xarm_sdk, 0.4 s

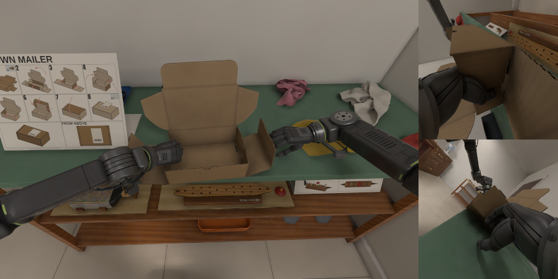R 520 -224 32, 3 57 -82, -11 82 56, 39, tips 13 13 104, 18 66 105, 4 64 105, -11 66 102, -23 67 92. L 528 100 33, 80 6 -60, -6 100 3, 0, tips 13 -32 104, 17 -43 106, 4 -42 105, -11 -41 102, -22 -39 92. Base. Head -2 45. Camera 133 -4 488, 70 -2 -71, -3 -100 0
right.set_servo_cartesian([519.9, -223.6, 32.3, 145.7, 4.9, -175.9])
right.set_gripper_position(415)
right.move_thumb(12.5, 13.2, 104.4)
right.move_index(17.9, 65.8, 105.2)
right.move_middle(3.6, 64.4, 104.8)
right.move_ring(-10.7, 65.7, 102.5)
right.move_little(-23.2, 67.5, 91.6)
left.set_servo_cartesian([528.1, 100.1, 33.1, 177.3, 52.9, -178.9])
left.set_gripper_position(0)
left.move_thumb(13.0, -31.6, 104.0)
left.move_index(17.4, -42.7, 105.6)
left.move_middle(4.1, -41.9, 105.3)
left.move_ring(-10.7, -41.0, 101.9)
left.move_little(-22.4, -39.3, 91.8)
base.move(0.0, 0.0, 0.0)
head.move(-1.7, 45.3)

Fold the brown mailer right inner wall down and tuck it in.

right.set_servo_cartesian([518.0, -194.1, 60.1, 139.2, 5.0, -175.9])
right.set_gripper_position(422)
right.move_thumb(12.4, 12.9, 104.5)
right.move_index(17.7, 66.0, 105.0)
right.move_middle(2.6, 66.0, 105.3)
right.move_ring(-10.6, 65.8, 102.3)
right.move_little(-23.0, 68.1, 91.6)
left.set_servo_cartesian([529.5, 101.3, 28.0, 177.6, 54.7, -178.6])
left.move_thumb(14.2, -47.0, 98.0)
left.move_index(16.5, -32.8, 100.5)
left.move_middle(3.7, -39.1, 103.2)
left.move_ring(-10.3, -39.7, 100.8)
left.move_little(-20.8, -37.8, 90.7)
base.move(0.1, -0.1, 0.0)
head.move(-1.6, 45.3)
